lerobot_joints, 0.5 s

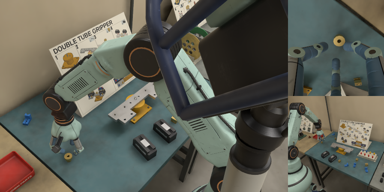R joints -15 31 100 -3 42 17, 473 129 62, -1 -1 -100, 100 0 -1, 35, tips 0 -26 146, 22 12 147, -22 13 146. Torso joints 273. Base. Camera -33 484 889, 39 -61 -69, -79 -60 8
{"j1.pos": -14.8, "j2.pos": 30.7, "j3.pos": 100.3, "j4.pos": -3.5, "j5.pos": 42.0, "j6.pos": 17.1, "grip.pos": 25, "thumb_x.pos": 0.0, "thumb_y.pos": -26.0, "thumb_z.pos": 146.2, "index_x.pos": 22.1, "index_y.pos": 12.4, "index_z.pos": 146.6, "middle_x.pos": -21.6, "middle_y.pos": 12.5, "middle_z.pos": 146.4, "t1.pos": 273.3, "forward.pos": 0.0, "left.pos": 0.0, "turn_left.pos": 0.0}

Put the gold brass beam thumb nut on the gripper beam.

{"j1.pos": -15.8, "j2.pos": 31.9, "j3.pos": 99.8, "j4.pos": -3.1, "j5.pos": 41.1, "j6.pos": 17.9, "grip.pos": 25, "thumb_x.pos": 0.0, "thumb_y.pos": -26.4, "thumb_z.pos": 146.3, "index_x.pos": 22.7, "index_y.pos": 12.6, "index_z.pos": 146.8, "middle_x.pos": -22.2, "middle_y.pos": 12.7, "middle_z.pos": 146.5, "t1.pos": 273.3, "forward.pos": -0.1, "left.pos": -0.1, "turn_left.pos": 0.0}
